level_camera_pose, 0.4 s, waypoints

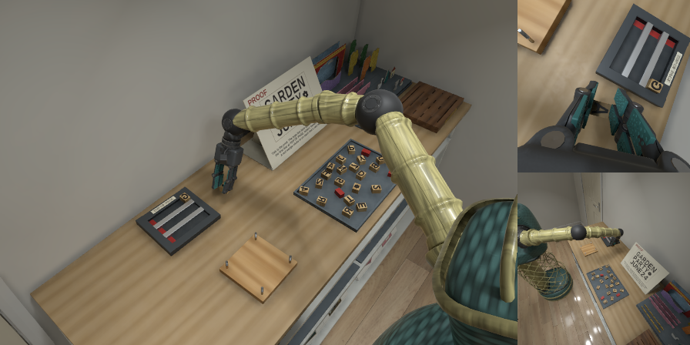R -119 1049 989, -20 92 -34, -86 0 52, 31. Base. Camera 1149, 0 71 71, 100 -1 0
R470762497480592466414500552031 B500500500

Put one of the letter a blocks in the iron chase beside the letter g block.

R442764493473591469423499564023
